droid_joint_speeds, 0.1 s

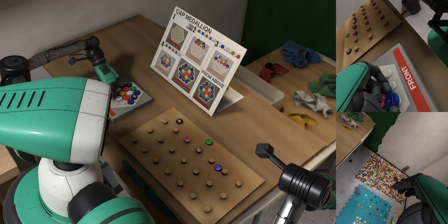R joints 34 106 13 103 106 -87 16, 409 -422 1225, 0 0 -100, 100 0 0, 96, tips 15 -12 123, 21 106 124, 4 106 125, -13 107 122, -28 104 102. L joints 81 92 -81 83 128 -85 -98, 384 495 892, 0 2 -100, -11 99 1, 13, tips 17 -27 107, 17 -66 108, 7 -44 66, -10 -42 59, -22 -41 53. Torso joints 222. Base. Camera -70 -586 1914, 41 58 -70, 82 -57 0

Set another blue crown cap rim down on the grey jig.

[0.00, 0.00, 0.00, 0.00, 0.00, 0.00, 0.00, 0.00, 0.000, 0.000, 0.000, 0.000, 0.000, 0.000, 0.000, 0.000, 0.000, 0.000, 0.000, 0.000, 0.000, 0.000, 0.000, -0.03, -0.01, -0.03, -0.02, 0.01, 0.04, -0.04, 0.90, 0.000, 0.000, 0.000, 0.000, 0.000, 0.000, 0.000, 0.000, 0.000, 0.000, 0.000, 0.000, 0.000, 0.000, 0.000, 0.000, 0.000, 0.000, 0.00]
